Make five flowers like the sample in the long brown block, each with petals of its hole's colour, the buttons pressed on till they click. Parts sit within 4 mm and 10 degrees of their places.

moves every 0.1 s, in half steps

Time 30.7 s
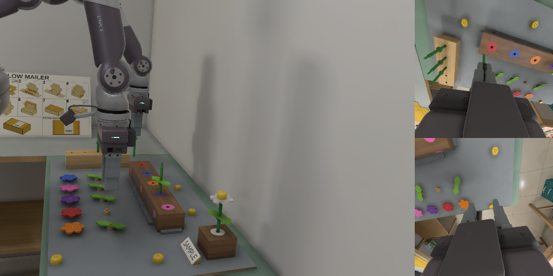C514 R449584441499600499535500406041e427461437 L445587563499600500543501410007e403477544

L535516486500510497500
L517514492
L505508496499502498500
hold
hold
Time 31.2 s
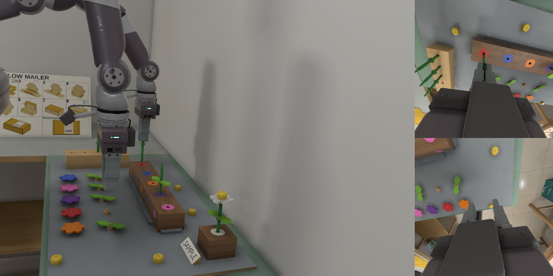C514 R449584441499600499535500406041e427461437 L450590561500600500538500407007e406481543

hold
L500498500
hold
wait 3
L497502500
L497504500
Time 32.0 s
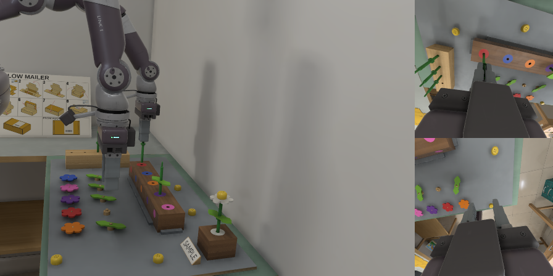C514 R449584441499600499535500406041e427461437 L450590561500600500538500407007e407481543

L497506500
L497508500
L498508501
L498508501
L497508500
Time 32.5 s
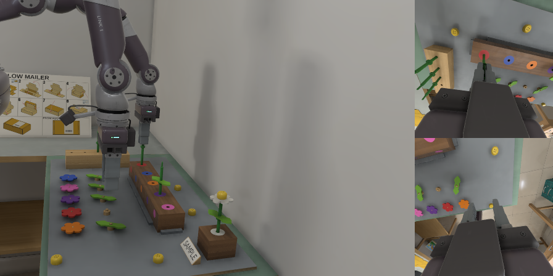C514 R449584441499600499535500406041e427461437 L450593561500600500538500407007e407483543

L499508498
L499508498
L497508500
L497508500
L497508500
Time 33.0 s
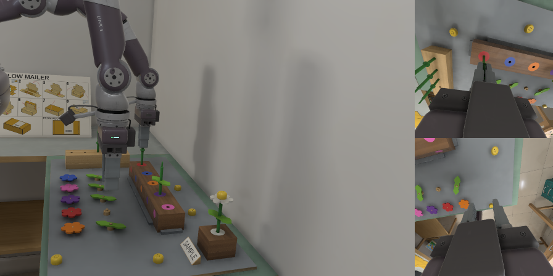C514 R449584441499600499535500406041e427461437 L450596561500600500538500407007e408486544

L497508500
L499508498
L499508498
L497508500
L497508500
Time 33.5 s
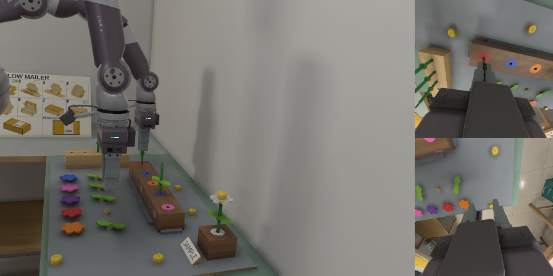C514 R449584441499600499535500406041e427461437 L450599561500600500538500407007e408488544

hold
hold
L497500500
hold
hold
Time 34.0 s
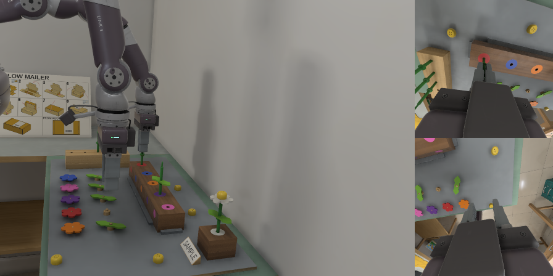C514 R449584441499600499535500406041e427461437 L450599561500600500538500407007e409488544

L499498498500500500532
hold
hold
hold
L497490500
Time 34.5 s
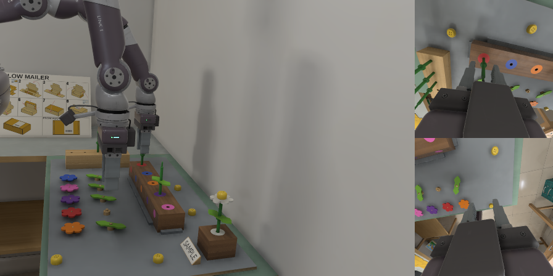C514 R449584441499600499535500406041e427461437 L450599561500600500538500407039e409488544

L497474500
L497456500
L497442500
L490448497500502500500
L480472493500508500500
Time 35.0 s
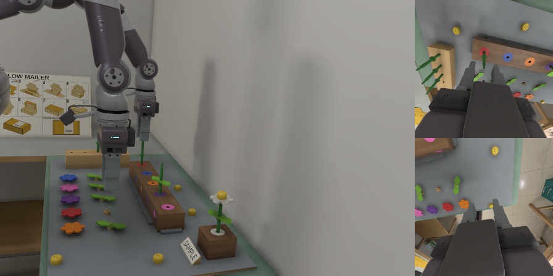C514 R449584441499600499535500406041e427461437 L449588560501600500537500407039e406479543

L463504485500518500500
L444530480500526500500
L433546475500530500500
L427554473500532500500
L427558473500534500500
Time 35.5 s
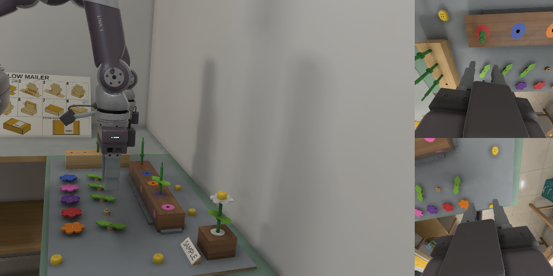C514 R449584441499600499535500406041e427461437 L433599554501600500511500401039e403478542

L427560473500534500500
L432556474500530500500
L443546478500526500500
L454536482501520502500
L470522490500512500500
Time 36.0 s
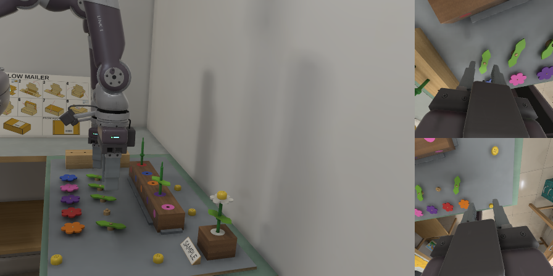C514 R449584441499600499535500406041e427461437 L418612548500600500486500401039e404486543

L484510495500506500500
L493504498
hold
hold
hold
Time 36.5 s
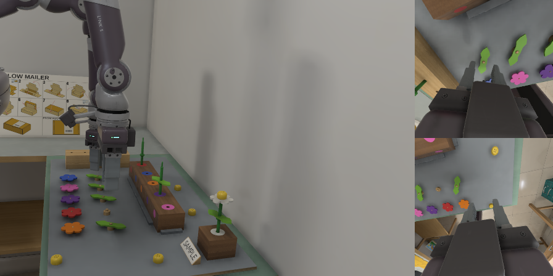C514 R449584441499600499535500406041e427461437 L417613548500600500484500401039e404487543

L497508500
L497518500
L500526500
Re499500498 L500530500e518530507
L497526500
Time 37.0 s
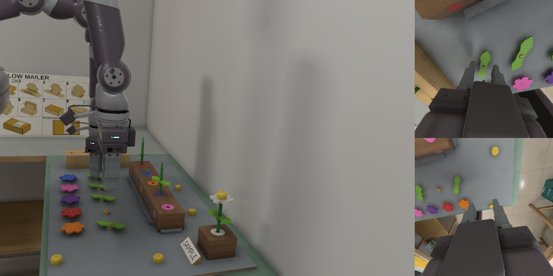C514 R449584441499600500535500406041e427461437 L416620548500600500484500401039e406493544

L497522500
hold
L497502500
hold
L499498498
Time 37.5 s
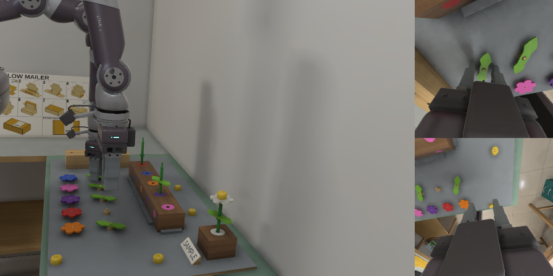C514 R449584441499600499535500406041e427461437 L416622548500600500484500401039e407496544

hold
L499498498500502500461
hold
hold
hold
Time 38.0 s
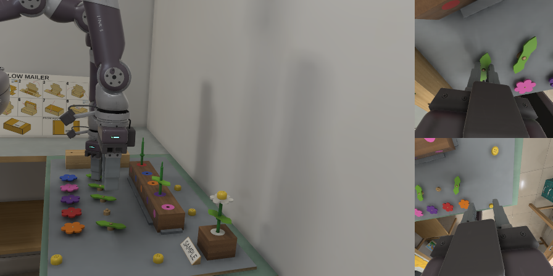C514 R449584441499600499535500406041e427461437 L417622548500600500483500401018e407496544

L497496500
L497484500
L500464500
L507440502500504500500
L515420506500508500500
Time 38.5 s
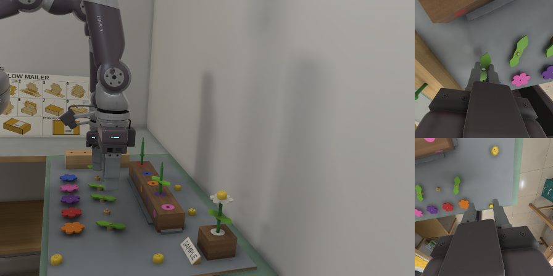C514 R449584441499600499535500406041e427461437 L418612549501600501481501402018e406488544

L527412509498514501500
L538412514498520501500
L549422518500526500500
L560428522500532500500
L564438524500534500500
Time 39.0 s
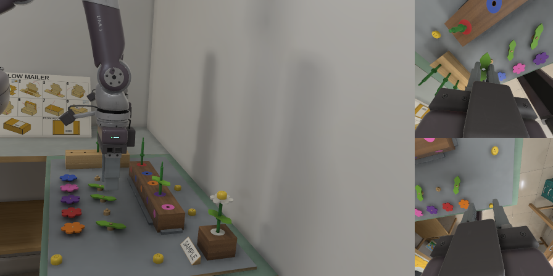C514 R449584441499600499535500406041e427461437 L431590553501600500458500409018e401472541

L564448524500534500500
L561460524500532500500
L560472522500532500500
L554486521502528499500
L545500516502524499500
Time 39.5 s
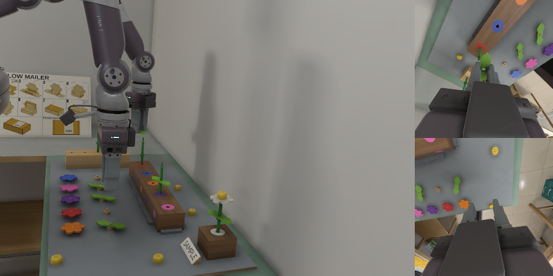C514 R449584441499600499535500406041e427461437 L447583560500600500434500425018e403473542

L527510509500514500500
L511514504499506498500
L501508502500502497500
hold
hold
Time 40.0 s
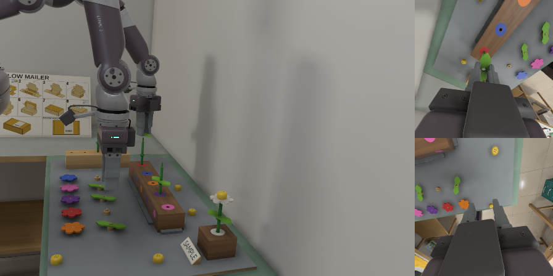C514 R449584441499600499535500406041e427461437 L450585561501600500430501428018e405477543

hold
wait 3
L497500500
L499502498
L499504498
L499506498
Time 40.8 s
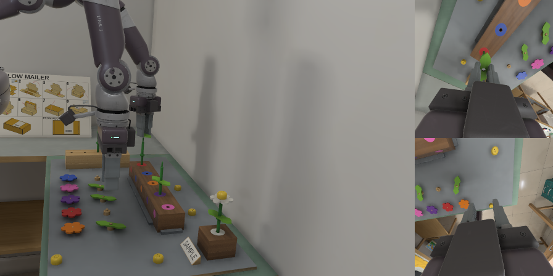C514 R449584441499600499535500406041e427461437 L450586561501600500430501428018e406478543

L499508498
L499510498
L497510500
L497508500
L497508500
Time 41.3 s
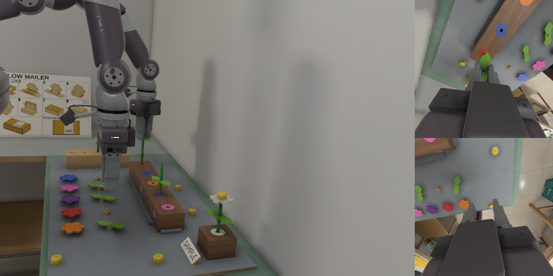C514 R449584441499600499535500406041e427461437 L450589560500600500430500428018e407480543

L497508500
L500508500
L500508500
L497508500
L497508500
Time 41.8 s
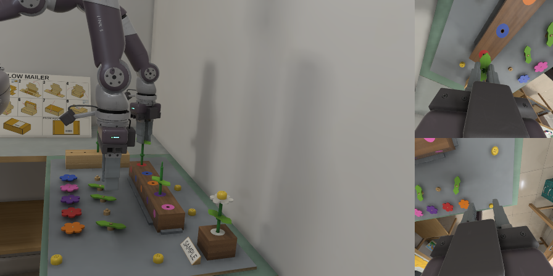C514 R449584441499600499535500406041e427461437 L451592561501600500430501428018e407482543

L496510498
L496514498
L498498501
L498498501
hold
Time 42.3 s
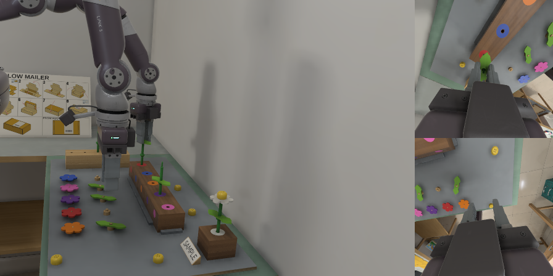C514 R449584441499600499535500406041e427461437 L451592561501600500430501428018e407482543

hold
hold
hold
hold
L497496500
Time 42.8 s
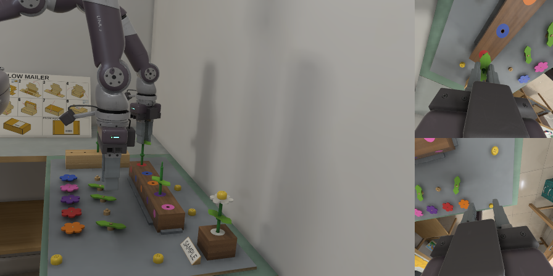C514 R449584441499600499535500406041e427461437 L451592561501600500430501428018e407482543

L496492498
L496488498
L497488500
hold
hold
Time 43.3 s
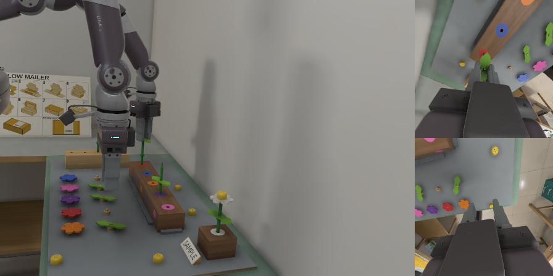C514 R449584441499600499535500406041e427461437 L450590561500600500430500428018e407481543

hold
L499498498
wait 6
L498500501
L498504501
L497508500
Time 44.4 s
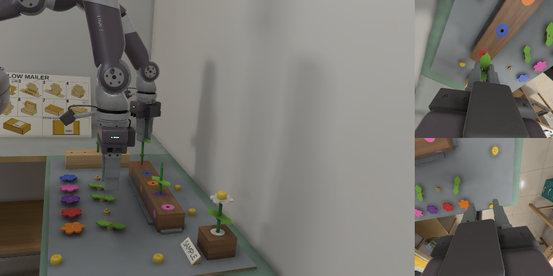C514 R449584441499600499535500406041e427461437 L451590561501600500430501428018e407481543

L497510500
L497510500
L497510500
L497508500
L497508500
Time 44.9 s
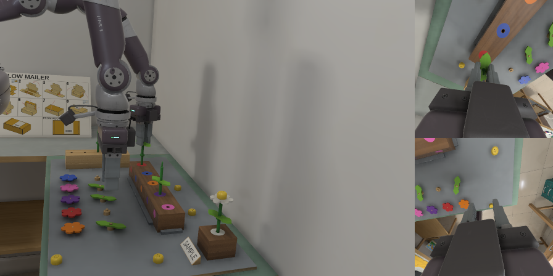C514 R449584441499600499535500406041e427461437 L450594561500600500430500428018e408483543

L499510498
L499510498
L497508500
L497508500
L497510500
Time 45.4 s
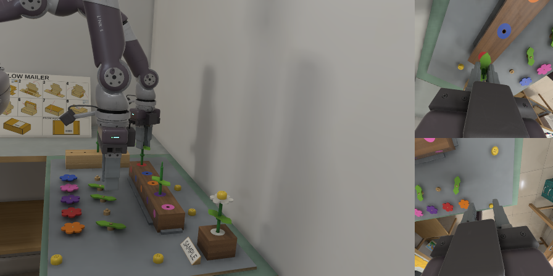C514 R449584441499600499535500406041e427461437 L450597561501600500430500428018e408486544

L499510498
L499508498
L497508500
L497510500
L498510501
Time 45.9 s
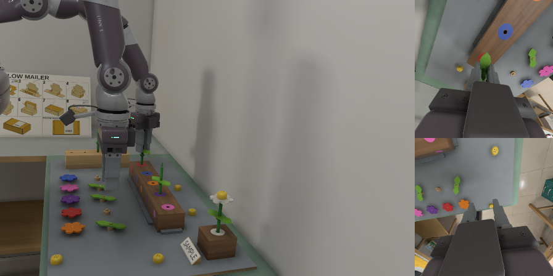C514 R449584441499600499535500406041e427461437 L450600561500600500430500428018e409488544

L500508500
L497508500
L497508500
L497506500
hold
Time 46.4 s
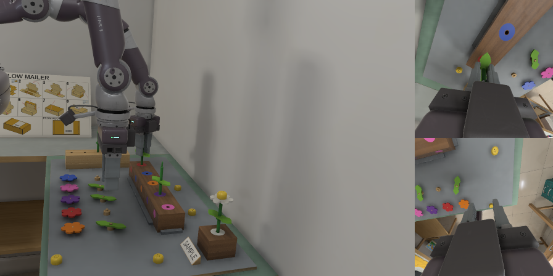C514 R449584441499600499535500406041e427461437 L450603561500600500430500428018e410491544

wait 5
L497496500
hold
hold
hold
L497500500500500500515
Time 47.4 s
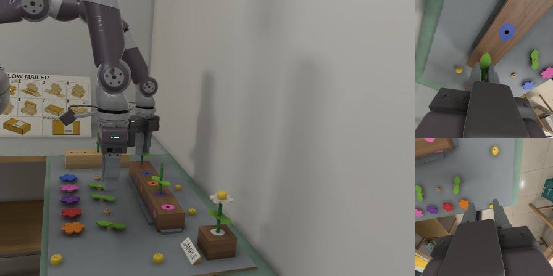C514 R449584441499600499535500406041e427461437 L450602561501600500430501428018e410490544

hold
L499498498
hold
L497488500
L497470500
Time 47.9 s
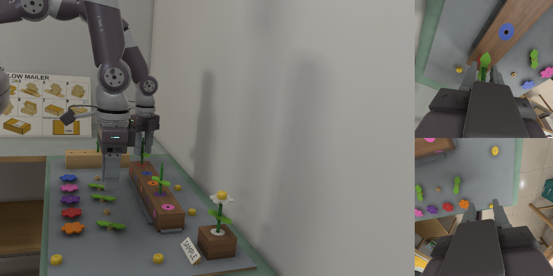C514 R449584441499600499535500406041e427461437 L450601561501600500430501428033e409490544

L497446500
L499422498
L491420502500494500500
L482438509500482500500
L471458515500472497500
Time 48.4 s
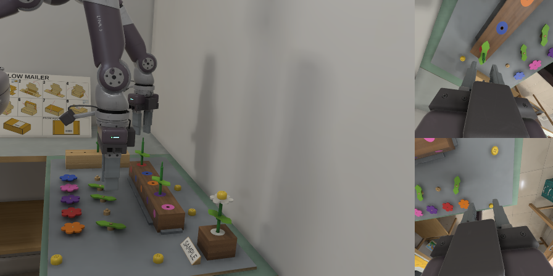C514 R449584441499600499535500406041e427461437 L448583562502600501437502422033e404476543

L466474518500466497500
L465482520500464497500
L465486520500464497500
L463488518500464497500
L462488519500464497500
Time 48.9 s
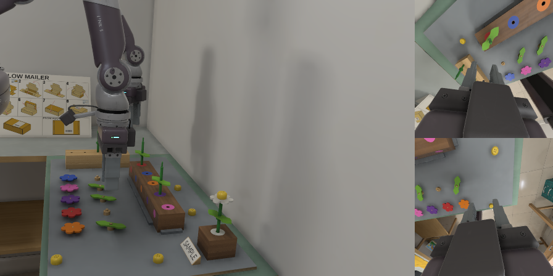C514 R449584441499600499535500406041e427461437 L438579567505600502467504406033e397468546

L462490519500464497500
L463494518499464498500
L465494520500464497500
L463494521500464497500
L463494518500464497500
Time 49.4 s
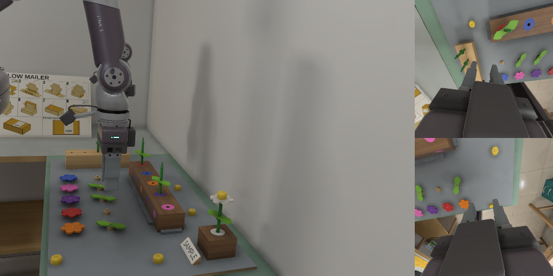C514 R449584441499600499535500406041e427461437 L429578573507600504502504400033e391464549

L463494518500464497500
L463496518500464497500
L465496520500464497500
L462498519500464497500
L463500518500464497500
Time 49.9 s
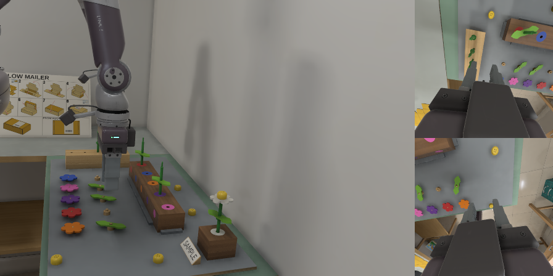C514 R449584441499600499535500406041e427461437 L419577579509599506537503407033e385461552

L463500518500464497500
L463500518500464497500
L465502520501464494500
L463504518501464494500
L469506516500470497500
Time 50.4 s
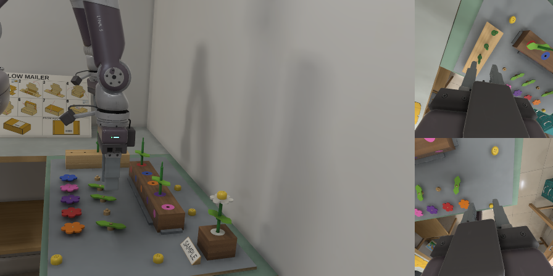C514 R449584441499600499535500406041e427461437 L409578584510599510566500425033e380460555

L479510511499480498500
L486508505500488500500
hold
hold
L498498497
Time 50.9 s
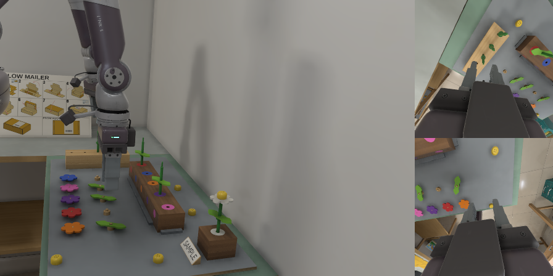C514 R449584441499600499535500406041e427461437 L407580585510599510572500431033e379461557

hold
L497506500500500500491
L500520500
L499534498
L499546498
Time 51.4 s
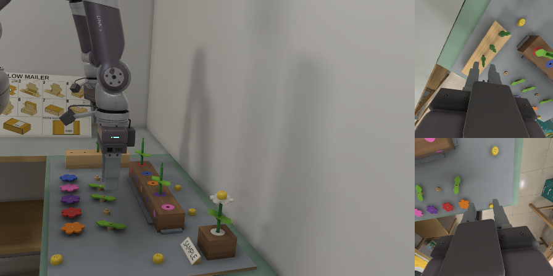C514 R449584441499600499535500406041e427461437 L407586585509599510572500431024e381464559

L499552498
L499554498
L497548500
L497538500
L498524497
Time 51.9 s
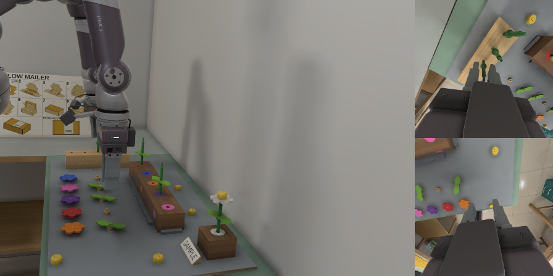C514 R449584441499600499535500406041e427461437 L407599585509599510572500431024e386475563

hold
hold
hold
hold
L498498501502500499476
hold
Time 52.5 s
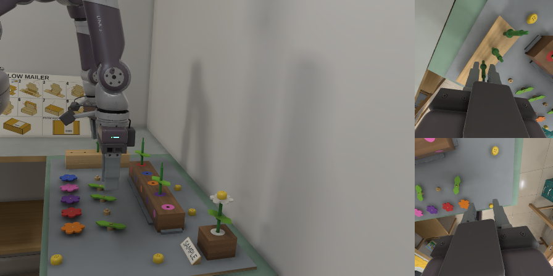C514 R449584441499600499535500406041e427461437 L407600585510599510572500431009e386477564

L499498498
hold
L499490498
L497474500
L499454498
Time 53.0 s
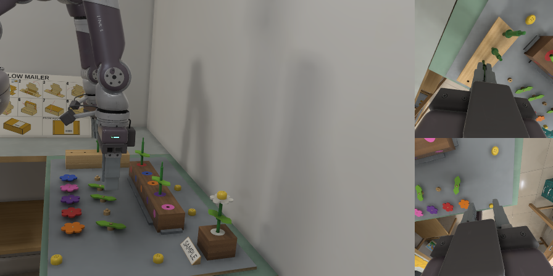C514 R449584441499600499535500406041e427461437 L407597585510599511572500431007e385474563

L499438498
L506440485500504500500
L524450462497512500500
L541462441497518500500
L553470424500520500500
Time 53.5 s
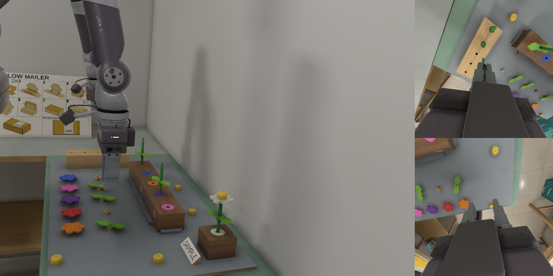C514 R449584441499600499535500406041e427461437 L412583578511599509566500425007e384463554

L558474415500522500500
L559478412497526500500
L559480412496526498500
L559484412496524498500
L559486412499524498500
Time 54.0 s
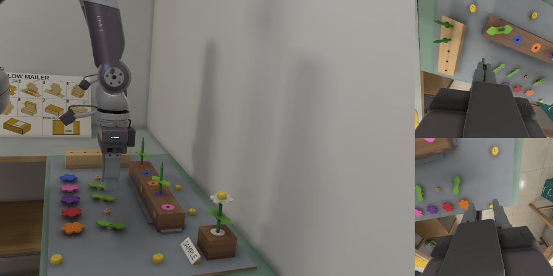C514 R449584441499600499535500406041e427461437 L429577555513599506548499412007e391459538

L559488412499526498500
L560490411497526500500
L559492412497526500500
L559492412499526498500
L559494412499524498500
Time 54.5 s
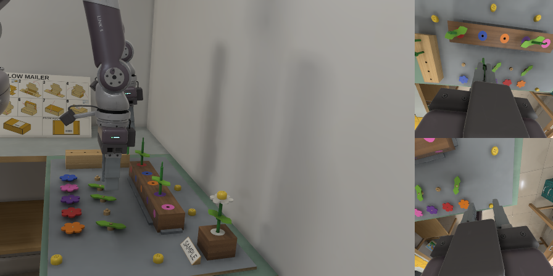C514 R449584441499600499535500406041e427461437 L445575531514599503525499403007e397461524

L559496412497524500500
L559500412497526500500
L560502414499526498500
L559506412499524498500
L559510412499524498500
